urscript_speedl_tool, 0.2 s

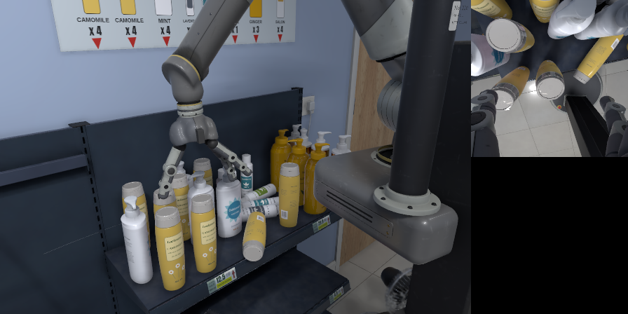R -102 338 775, 4 100 2, 91 -5 41, 152, tips 0 -93 176, 30 124 157, 0 91 178, -30 122 159. Base. Camera 601, -1 33 94, 100 3 0

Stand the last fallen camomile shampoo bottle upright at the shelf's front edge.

speedl(in_tool([0.034, 0.076, 0.062, 0.06, 0.04, 0.51]), a=5)
rq_move(0)
set_thumb([0.000, 0.000, 0.000])
set_index([0.000, 0.000, 0.000])
set_middle([0.000, 0.000, 0.000])
set_ring([0.000, 0.000, 0.000])
set_base([0.000, 0.000, 0.00])
